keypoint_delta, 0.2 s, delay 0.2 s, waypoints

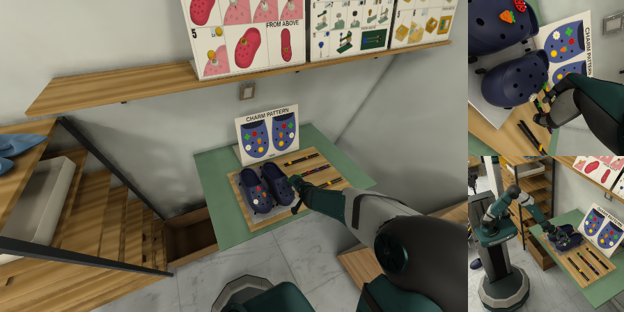R 316 678 368, 48 86 20, -36 -1 93, 16, tips 15 25 125, 15 68 125, 7 43 74. Base. Head 70 50. Camera 1618, 0 77 64, 100 0 0

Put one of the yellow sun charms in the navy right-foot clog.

R501500499500501498497499506t500500500i501499500m500500500 B521500500
